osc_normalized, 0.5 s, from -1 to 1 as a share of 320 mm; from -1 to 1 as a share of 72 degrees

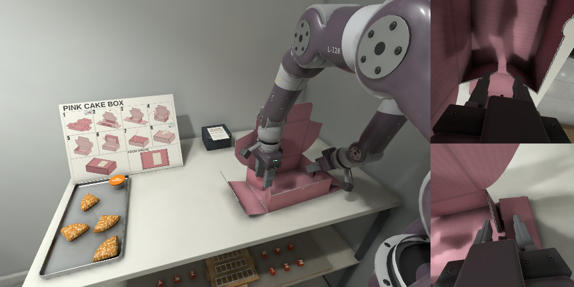R 551 -107 908, 66 3 -75, 4 -100 0, 43. L 519 127 939, 0 0 -100, -100 -5 0, 46. Base. Camera 33 424 1418, 82 -22 -53, -26 -96 -1

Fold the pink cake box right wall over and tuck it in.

[0.000, -0.014, -0.051, -0.003, -0.003, 0.002, 0.45, 0.000, 0.000, 0.000, 0.000, 0.000, 0.000, 0.02, 0.000, 0.000, 0.000]
